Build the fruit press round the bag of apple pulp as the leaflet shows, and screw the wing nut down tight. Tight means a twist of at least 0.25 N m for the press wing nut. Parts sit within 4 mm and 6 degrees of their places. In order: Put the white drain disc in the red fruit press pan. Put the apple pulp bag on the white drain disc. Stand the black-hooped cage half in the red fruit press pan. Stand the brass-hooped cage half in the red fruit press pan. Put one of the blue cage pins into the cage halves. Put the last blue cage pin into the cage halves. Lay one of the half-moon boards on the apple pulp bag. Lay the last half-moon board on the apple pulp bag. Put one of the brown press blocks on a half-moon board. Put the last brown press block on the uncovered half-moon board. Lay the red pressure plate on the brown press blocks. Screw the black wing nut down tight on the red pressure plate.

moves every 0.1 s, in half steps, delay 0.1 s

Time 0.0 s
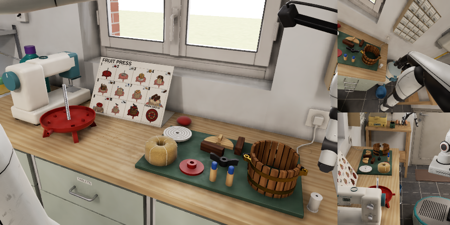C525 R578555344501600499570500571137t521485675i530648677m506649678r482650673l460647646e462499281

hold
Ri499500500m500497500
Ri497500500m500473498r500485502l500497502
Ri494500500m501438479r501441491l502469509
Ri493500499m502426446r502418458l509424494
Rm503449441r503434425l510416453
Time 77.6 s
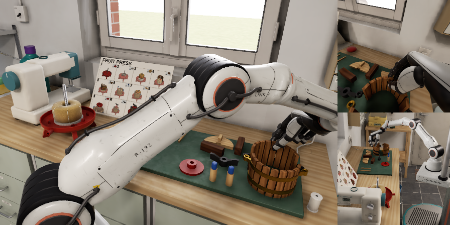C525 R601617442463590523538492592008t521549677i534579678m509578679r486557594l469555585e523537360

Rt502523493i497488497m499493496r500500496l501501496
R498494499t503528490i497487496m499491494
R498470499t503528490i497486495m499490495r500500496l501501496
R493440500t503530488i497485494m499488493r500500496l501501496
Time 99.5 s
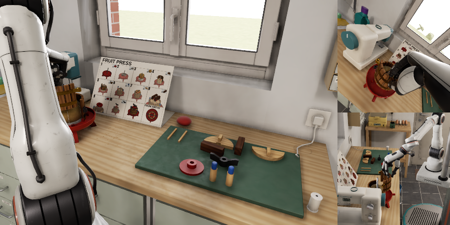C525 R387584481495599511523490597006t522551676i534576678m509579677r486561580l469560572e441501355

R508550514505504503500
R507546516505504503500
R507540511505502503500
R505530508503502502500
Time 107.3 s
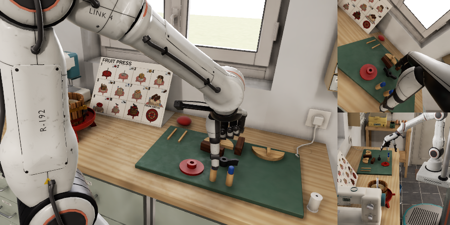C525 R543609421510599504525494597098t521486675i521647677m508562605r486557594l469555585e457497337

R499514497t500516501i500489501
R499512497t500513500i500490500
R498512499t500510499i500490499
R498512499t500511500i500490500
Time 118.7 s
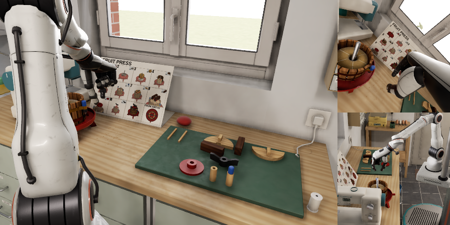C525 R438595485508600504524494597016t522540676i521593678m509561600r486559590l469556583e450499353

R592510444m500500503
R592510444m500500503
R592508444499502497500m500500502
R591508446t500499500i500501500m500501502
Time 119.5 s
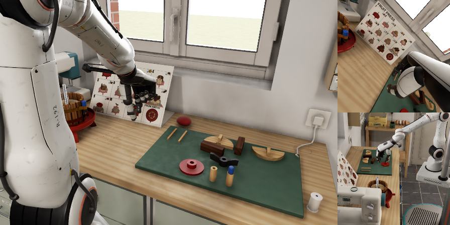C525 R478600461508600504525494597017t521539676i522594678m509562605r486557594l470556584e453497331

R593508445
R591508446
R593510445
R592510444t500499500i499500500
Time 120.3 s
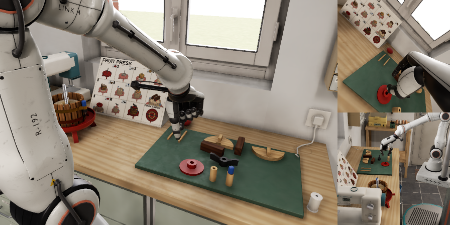C525 R518604437509600504525494597018t521539676i521594678m509562605r486557594l470556584e450497330

R593512443
R592512444
R591512446
R590512448t500499500
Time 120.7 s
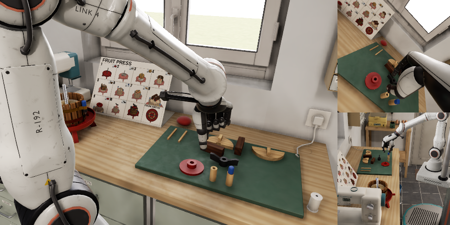C525 R538607425509600504525493597019t521539676i521595678m509562605r486557594l470556584e455497336

R580510451499500497500
R569506458
R548504469
R528504482
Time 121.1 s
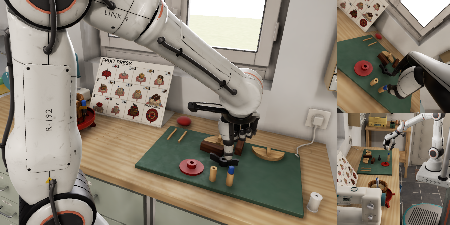C525 R553609416509599505525493597020t521538676i521595678m509562605r486557594l470556584e463498339

R513500491
hold
hold
hold
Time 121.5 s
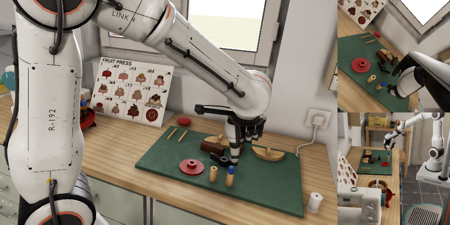C525 R555609415510599504525493597020t521538676i521595678m509562605r486557594l470556584e464498339

R498500499
hold
R497500501
R497500501
hold
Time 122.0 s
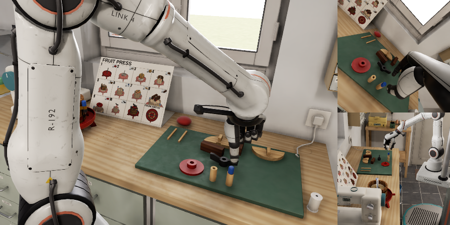C525 R555609415510599504525494597020t521538676i521595678m509562605r486557594l470556584e464498339

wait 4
R499522497
R501546494
R501550494
R500538496
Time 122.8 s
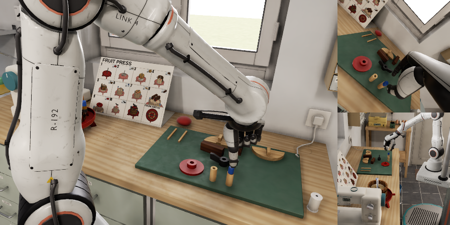C525 R555616415510599504525494597020t521538676i521595678m509562605r486557594l470556584e468499341

R499532497
R498528499t500502500i500496500
R500518500t500504500i500494500
R498508499t500504500i500494500
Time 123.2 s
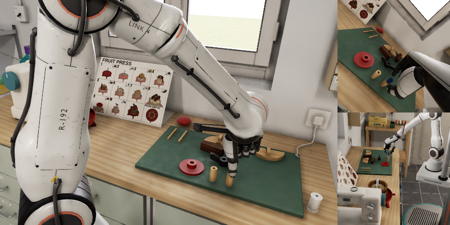C525 R555623414510599504525494597018t521539676i522593678m509562605r486557594l470556584e471499343

R498500499t500504500i500494499
Rt500503500i500494500
Rt500503500i501495500
Rt500504500i500495500
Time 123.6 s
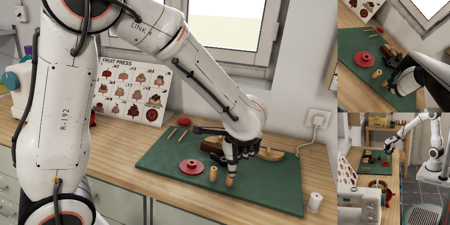C525 R555623415510599504525494597009t521544676i522585678m509562605r486557594l470556584e471499343

Rt500504500i501494500
Rt500504500i501495500
Rt500502499i500496498
Rt501508497i501491496m500500496r500501497l500500497
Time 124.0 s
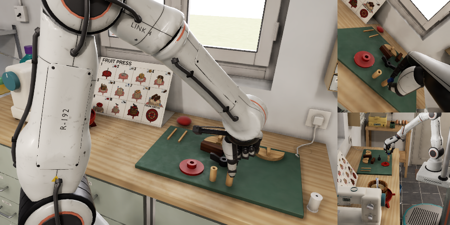C525 R555623415510599504525493597004t521546677i523582679m509562605r486557594l470556584e471499343

Rt501514496i502487495r500500496l501500496
Rt501515496i502487495m500500495r500500496l501501496
Rm500500495r500500496l501501496
Rt502514496i502486495r500500496
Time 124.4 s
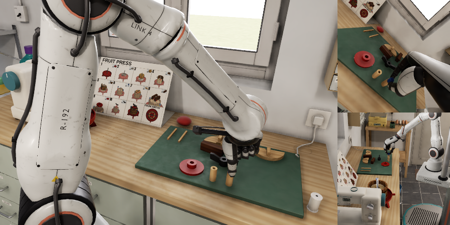C525 R555623415510599504525494597003t521547676i523580678m509562600r486557589l470556580e471499343

R499496497i502487496m500500496r500501496l500501497
Rm500500496r499501496l500501497
hold
Rm500500496r500501496l500501497
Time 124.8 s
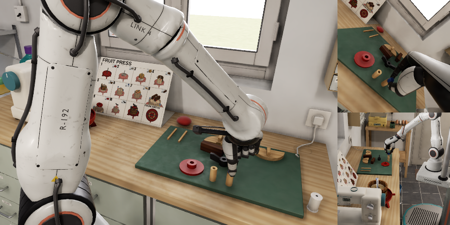C525 R555623414510599504525493597003t521548676i523580678m509563595r486558584l470558576e471499343

hold
Rm500500496r500501497l500501498
R500482500m500501497r499502498
R500454500
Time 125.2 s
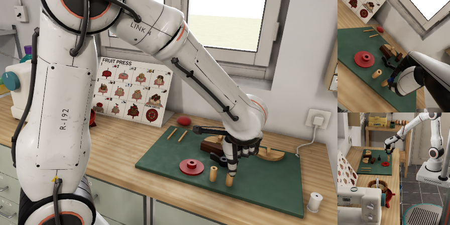C525 R555623414510599504525494597003t521548676i523580678m509563591r486559580l469559573e470499342

R494426501
R485406502
R460416511
R427446525
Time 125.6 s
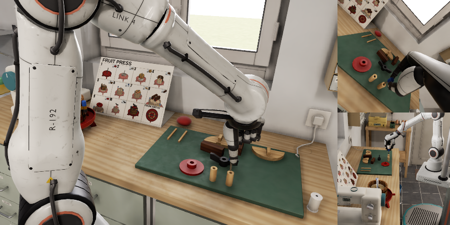C525 R553606415511599504525493596004t521547676i523580678m509564590r486560580l469559573e459497337

R403474534
R395484536
R396486534
R396488534
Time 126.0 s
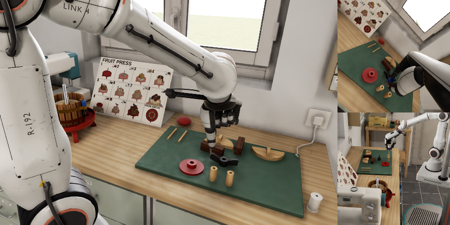C525 R533600423511599504526493596004t521547676i523580678m509564590r486560580l469559573e446498328

R395488536
R395488536
R395488536
R395488536501498503500
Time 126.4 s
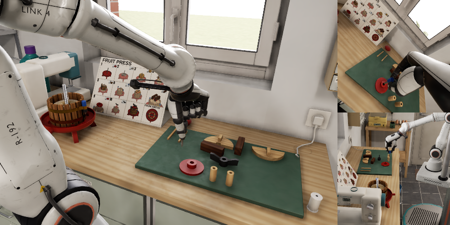C525 R510598431511599504525493596004t521547676i523580678m509564590r486560580l469559573e441500316

R398488535
R396490534
R395490536
R397490537
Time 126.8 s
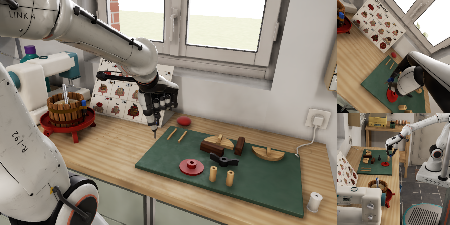C525 R487596438512599504525493597004t521547676i523580678m509564590r486560580l469559573e446501310

R395488536
R395490536t503514496m500500499r500501499
R395490536501498503500
R398490535
